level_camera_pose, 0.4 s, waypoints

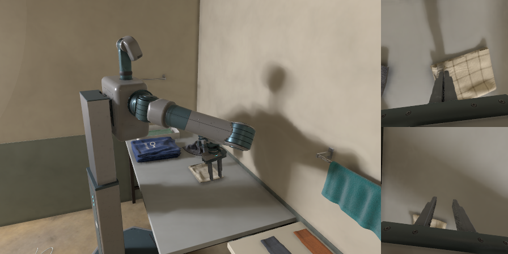R 158 768 1220, 12 99 6, -89 14 -43, 44. L 135 866 1566, 17 95 -28, 22 -31 -93, 2. Base. Camera 900, 1 36 93, 100 -2 0
R540692555512599506411514457044 L534716642517595472522469407002 B500500500

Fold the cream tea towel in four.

R540692555512599507411514457044 L534718643518594471530466411000
